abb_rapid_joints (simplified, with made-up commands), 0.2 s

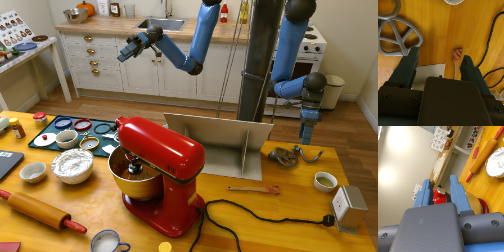R joints 14 11 130 26 -62 36, 621 -258 434, 98 16 -14, -1 -62 -78, 30. L joints 44 -9 136 4 -109 72, 324 433 178, 28 17 -95, 87 38 32, 70. Torso joints 838. Base. Camera 1240 582 837, -63 -50 -60, -63 78 1
T_ROB_R: MoveAbsJ [13.9,10.6,130.0,26.2,-61.7,35.8], v10, fine, tool0;
T_ROB_R: g_MoveTo 30.2;
T_ROB_L: MoveAbsJ [44.1,-9.1,136.3,4.2,-108.6,71.7], v10, fine, tool0;
T_ROB_L: g_MoveTo 70.1;
Set_torso [837.6];
Set_base [0.0,0.0,0.0];

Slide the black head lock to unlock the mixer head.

T_ROB_R: MoveAbsJ [14.6,10.6,129.6,27.1,-61.6,35.4], v100, fine, tool0;
T_ROB_L: MoveAbsJ [43.5,-9.3,136.8,3.9,-108.7,72.2], v100, fine, tool0;
Set_base [2.3,-19.7,2.6];
